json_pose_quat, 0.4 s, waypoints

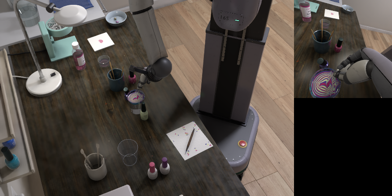R 371 -263 105, 30 -38 -87, -94 -29 -19, 0, tips 13 31 104, 14 48 105, 5 37 58, -9 35 51. Camera 1202 167 1120, -59 -28 -76, -38 92 -5
{"arm": {"position": [0.371, -0.263, 0.105], "rotation": [0.062, 0.764, -0.595, 0.243], "gripper": 0.000, "thumb": [0.013, 0.031, 0.104], "index": [0.014, 0.048, 0.105], "middle": [0.005, 0.037, 0.058], "ring": [-0.009, 0.035, 0.051]}}

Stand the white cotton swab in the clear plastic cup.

{"arm": {"position": [0.370, -0.263, 0.105], "gripper": 0.008, "thumb": [0.013, 0.025, 0.104], "index": [0.013, 0.054, 0.105], "middle": [0.005, 0.037, 0.059], "ring": [-0.009, 0.034, 0.054]}}
